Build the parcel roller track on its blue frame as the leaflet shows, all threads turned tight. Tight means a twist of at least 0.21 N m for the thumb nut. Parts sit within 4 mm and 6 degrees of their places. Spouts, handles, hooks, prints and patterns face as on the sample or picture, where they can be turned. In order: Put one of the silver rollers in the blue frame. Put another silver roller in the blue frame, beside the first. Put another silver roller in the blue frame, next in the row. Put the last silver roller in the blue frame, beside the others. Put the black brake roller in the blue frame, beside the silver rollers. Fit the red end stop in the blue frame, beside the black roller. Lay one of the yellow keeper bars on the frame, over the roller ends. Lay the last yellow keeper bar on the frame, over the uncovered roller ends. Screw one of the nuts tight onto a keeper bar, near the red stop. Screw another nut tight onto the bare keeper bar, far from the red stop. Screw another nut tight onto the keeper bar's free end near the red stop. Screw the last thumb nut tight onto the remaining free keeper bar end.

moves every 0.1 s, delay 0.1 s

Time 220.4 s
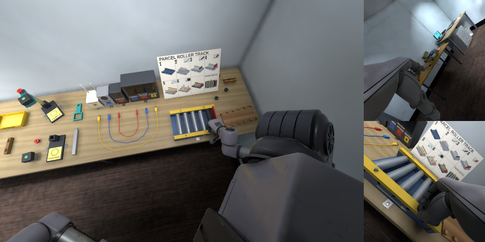C567 R547713319500600500478500598021t515529624i522564625m505565626r488543556l472540550e613630253 L380658163504589455536541584096t515512623i526395624m505394625r484394622l460398603e461645177 E440568

R501499501500558499500
R501499501500558499500
R501499501500557499500
R501499501499555499500
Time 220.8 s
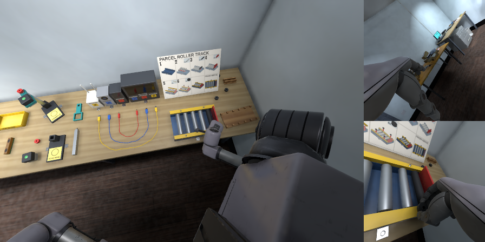C567 R547713319499600500558500581021t515529624i522564625m505565626r488543556l472540550e594642248 L380658163503589455536541584096t515512623i526395624m505394625r484394622l460398603e461645177 E440568

R501499500499550499500
R501499500499538499500
R501499500499520499500
hold
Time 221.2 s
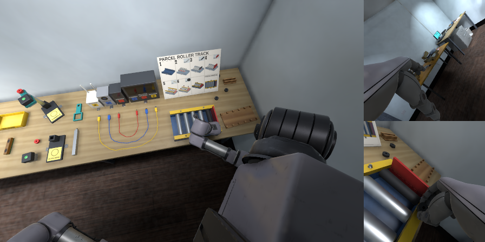C567 R548713320500600501597500525021t515529624i522564625m505565626r488543556l472540550e582649259 L380658163504589455536541584096t515512623i526395624m505394625r484394622l460398603e461645177 E440568

R500499500500501500500
hold
hold
R500499500499497500500t502518495i499491497m500490496
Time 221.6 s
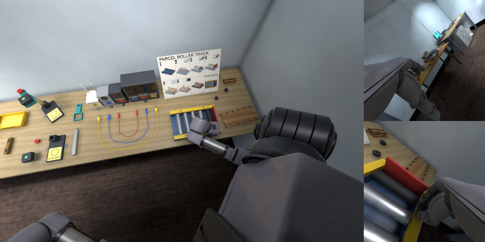C567 R548713320500600501598500518021t515529624i522564625m505565626r488543556l472540550e582650261 L380658163504589455536541584096t515512623i526395624m505394625r484394622l460398603e461645177 E440568

R500499500499494500500t500503500i500498500m500498500
R500499500500492500500t500499500i500501500m500501500
R500499500500488500500
R500500499500479500500t499500499i500501499m500501499
